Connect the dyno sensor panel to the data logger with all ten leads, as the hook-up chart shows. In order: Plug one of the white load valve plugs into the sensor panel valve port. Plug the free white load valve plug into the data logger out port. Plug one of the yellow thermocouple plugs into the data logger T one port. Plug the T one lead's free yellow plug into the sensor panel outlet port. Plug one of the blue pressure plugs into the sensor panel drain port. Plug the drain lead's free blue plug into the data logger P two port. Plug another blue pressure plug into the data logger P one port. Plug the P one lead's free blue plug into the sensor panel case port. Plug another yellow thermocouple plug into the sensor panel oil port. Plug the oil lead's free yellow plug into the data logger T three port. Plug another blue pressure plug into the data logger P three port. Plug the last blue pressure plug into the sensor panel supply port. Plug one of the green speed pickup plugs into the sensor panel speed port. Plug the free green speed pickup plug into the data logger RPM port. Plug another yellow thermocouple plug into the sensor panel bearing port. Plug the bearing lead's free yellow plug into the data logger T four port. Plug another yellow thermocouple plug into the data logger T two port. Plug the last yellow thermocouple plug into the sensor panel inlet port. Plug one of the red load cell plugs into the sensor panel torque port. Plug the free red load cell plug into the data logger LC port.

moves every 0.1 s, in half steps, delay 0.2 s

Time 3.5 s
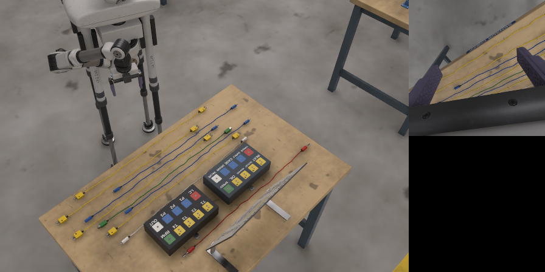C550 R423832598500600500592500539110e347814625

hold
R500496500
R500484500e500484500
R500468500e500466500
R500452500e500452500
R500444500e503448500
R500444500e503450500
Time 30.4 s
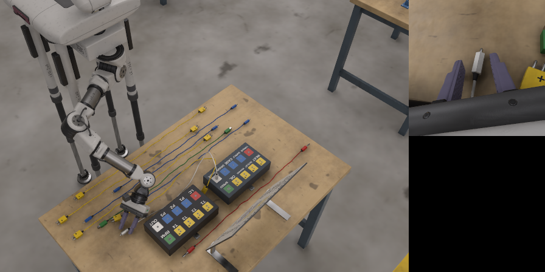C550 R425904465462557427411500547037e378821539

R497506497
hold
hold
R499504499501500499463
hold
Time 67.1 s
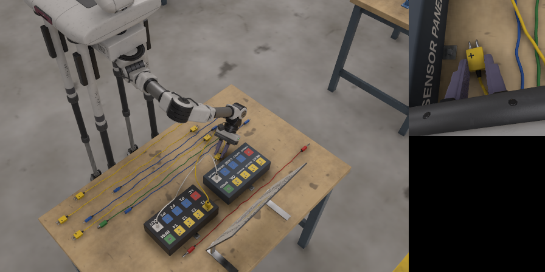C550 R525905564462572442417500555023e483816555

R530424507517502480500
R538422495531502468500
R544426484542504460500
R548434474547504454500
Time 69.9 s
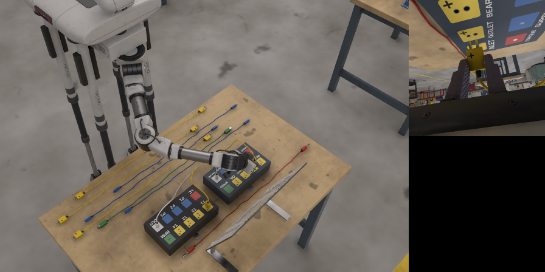C550 R563882538551570550430500571023e448843541

R499524499
R500528500
R500532500
R500534500
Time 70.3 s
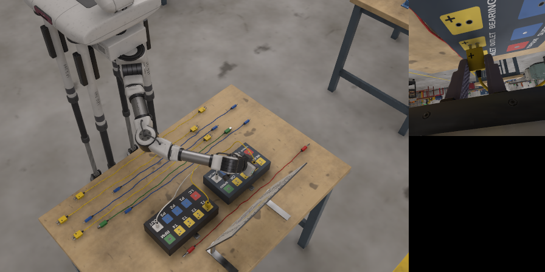C550 R563886538551569551430500571023e449845541

R500534500
R500526500
R500516500
R500506500
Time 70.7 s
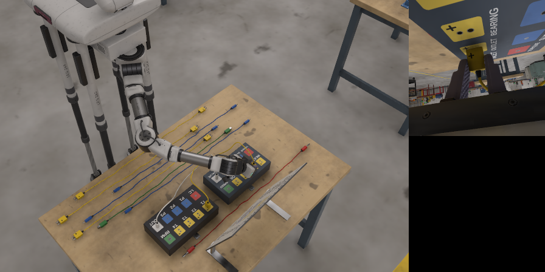C550 R563888538552568551430500572023e448847542

R500500500
R500496500
hold
R500496500499500501500
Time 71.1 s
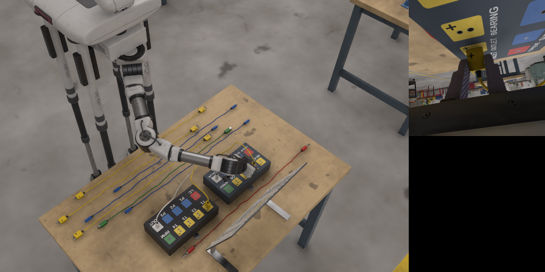C550 R563888538551569551430499571023e448846541

hold
hold
R500496500500500500516
hold
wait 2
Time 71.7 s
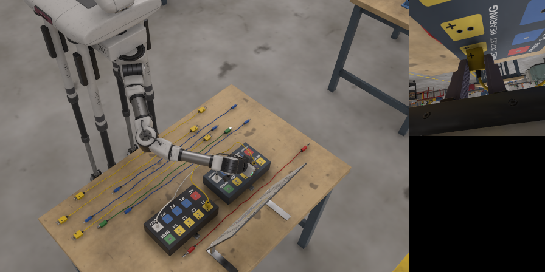C550 R563888538551570550430499571023e449845541

hold
hold
R497494497e496506501
R493480493
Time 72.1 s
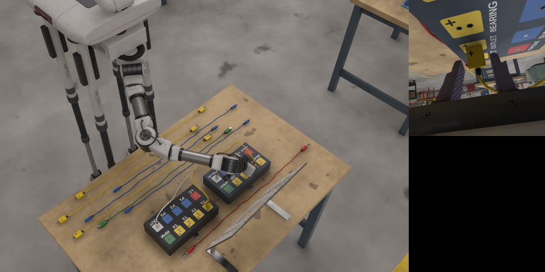C550 R563887538551570550430500572039e449845541

R486458486
R479440482
R473420476
R468404472
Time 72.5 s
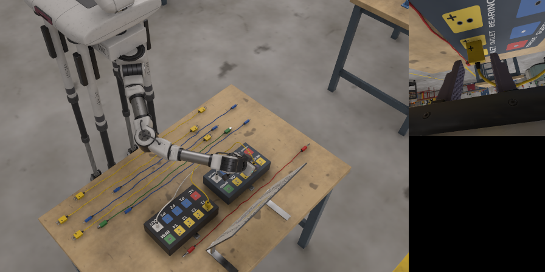C550 R562883537551570550430499572039e448844541

R465392491
R464394529500502497500
R468412573500504494500
R476444605498508490500
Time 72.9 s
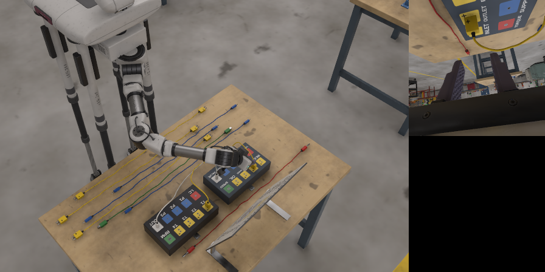C550 R556865532551570550430500572039e443835538

R483474623494506486500
R488496625487502479500e441522501
R492508612477490472500e458528503
R493512591466476467500e470530505
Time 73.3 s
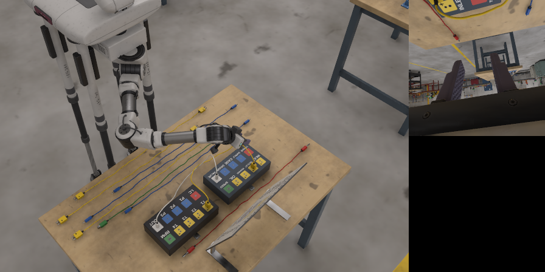C550 R551852551558568546434506575039e429832536

R497514572457466464500e486530506
R498516559451462464500
R498518554449460464500
R496516550447460465500
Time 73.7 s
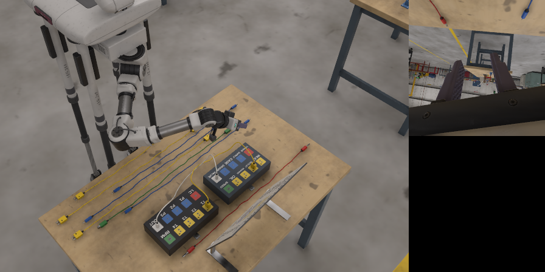C550 R549854570566564540429536561039e423838537

R498518548449460467500
R499518544447462468500
R499520541446462470500
R499520541447462471500
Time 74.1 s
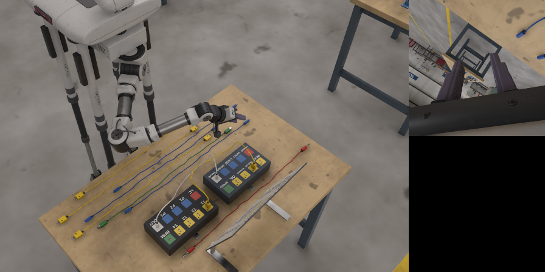C550 R549857580571561536430568521039e421842538

R499522541447460471500
R499524541446460472500
R499526538444460474500
R499526538444460474500
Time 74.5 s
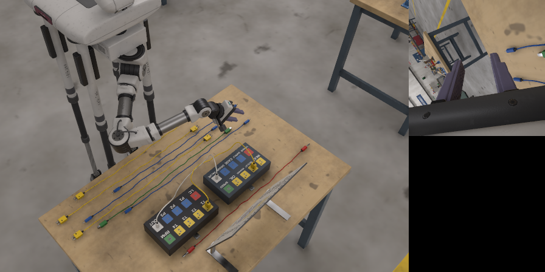C550 R549861589574559534447581476039e422843538

R499528538444460474500
R499532538446460475500e517482497
R501534537446458475500
R502536535445458477500
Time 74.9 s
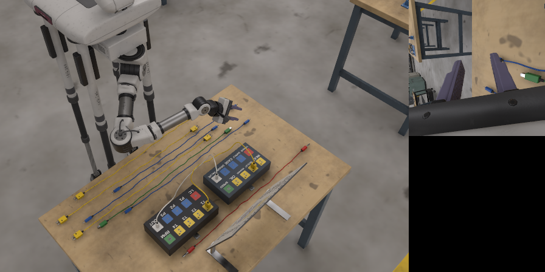C550 R548866595575558533470573439039e423842538

R503540537445458477500
R505544538446458478500
R506550537449460478500e534490500
R508556535452462478500e537498502
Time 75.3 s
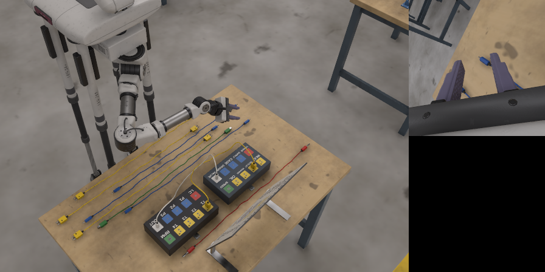C550 R549874604575558532507541409039e428838537

R512562534459470482500e537518505
R516566529473480488500e534540511
R517560522486490495500
R516548515
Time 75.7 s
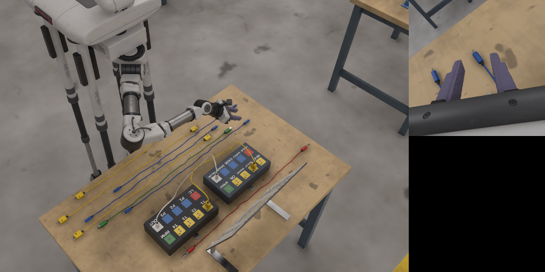C550 R550885611575558533536507407039e435838537

R510528507
R504512504
hold
hold
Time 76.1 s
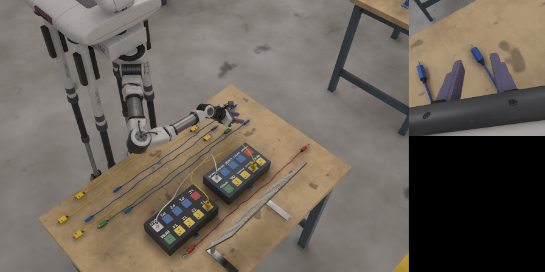C550 R553894614575558532540500408039e440846540

hold
R507506498500492500488
R514514500500482500500
R518520504500472500500
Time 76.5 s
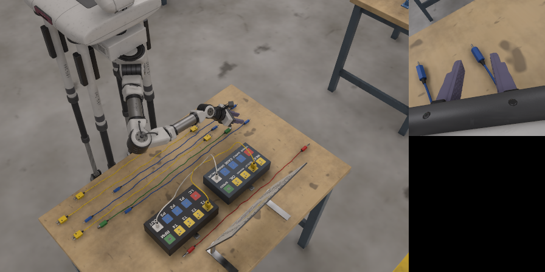C550 R553895615575558532540500408039e440847540

R519524510501466501500
R521524512501464499500
R523524514501468499500
R521522512501478499500
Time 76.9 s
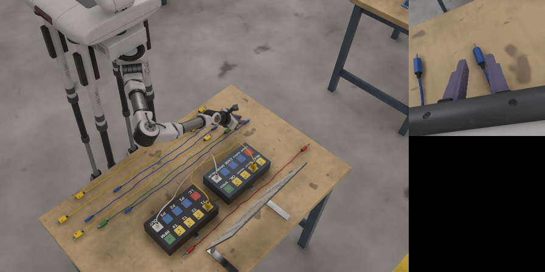C550 R557899616566558547557501418027e449832539

R520520511
R514518508500496500500
R509514508
R506508506
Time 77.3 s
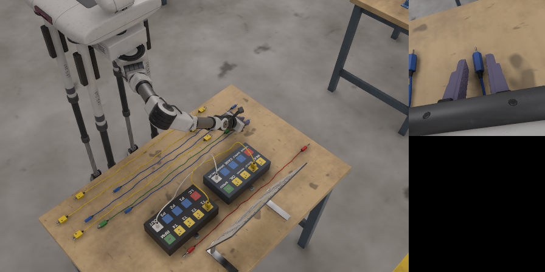C550 R561904618560557556568501426027e466814545

R506508506
hold
hold
R500500500
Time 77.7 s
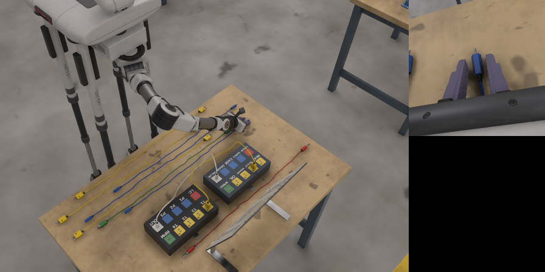C550 R562905619560557556568500427027e468815546

R500500500500500500473
hold
hold
hold
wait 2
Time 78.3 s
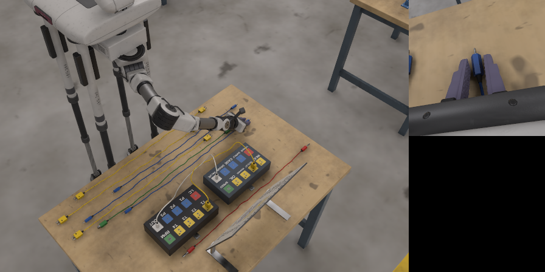C550 R563905619560557556568500427014e469816546

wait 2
R491482494
R481462488
R469440481494502503500
R457430478487504507500
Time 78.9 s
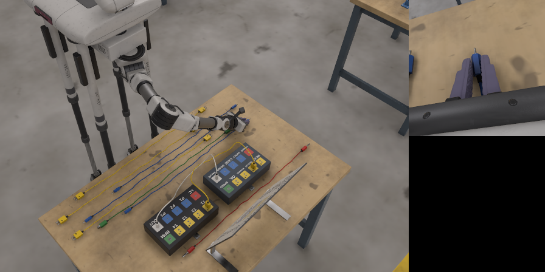C550 R562903618560557556568500427013e468815546

R447422471475510517500
R440422464462516525500e471334553
R441426457454520530500e468348558
R441434451450522532500e457406536
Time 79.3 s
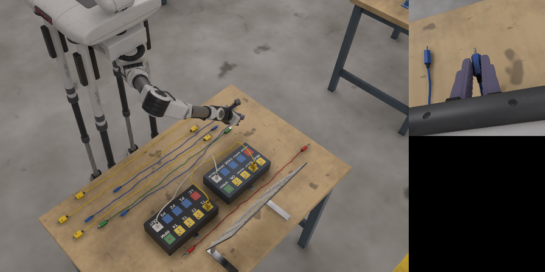C550 R553889613558568546564496424013e461797546

R440442447450522535500e456456511
R440444441447520535500e469482500
R444446437445516536500e487490502
R445448433443510536500e504494504
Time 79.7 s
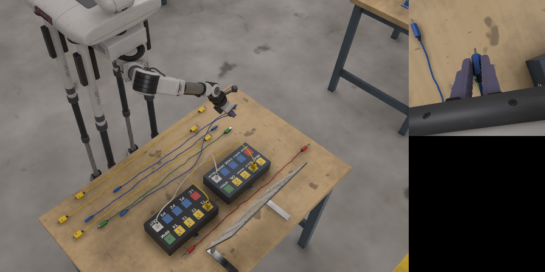C550 R541876603545588511555482418013e452776554

R451452427444500538500e514498505
R454456421445492539500e517504503
R459462416448484542500e518522493
R462466410453480543500e515538481
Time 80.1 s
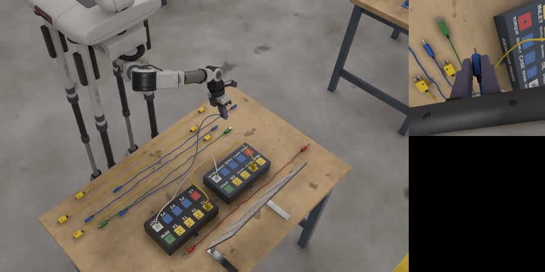C550 R531865589523594474558465426013e451774554

R469474403460474544500e507554470
R476484398465468544500e495564462
R487498393479460541500e475562462
R497510391492454537500e461540471
